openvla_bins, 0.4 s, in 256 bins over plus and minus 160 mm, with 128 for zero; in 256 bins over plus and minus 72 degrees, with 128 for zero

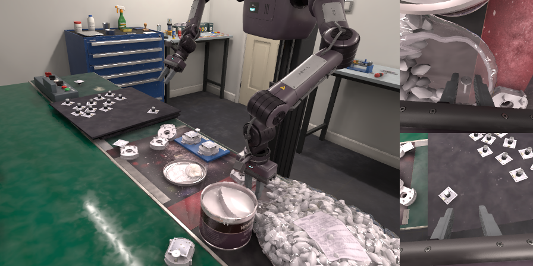R -174 -254 1381, -56 83 -5, -63 -38 68, 42. L 159 175 863, 2 86 52, -69 -36 63, 26. Base. Camera 557, 5 -89 -45

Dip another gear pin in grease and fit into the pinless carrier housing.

128 128 128 128 128 128 97 128 131 130 128 128 128 59 128 128 128
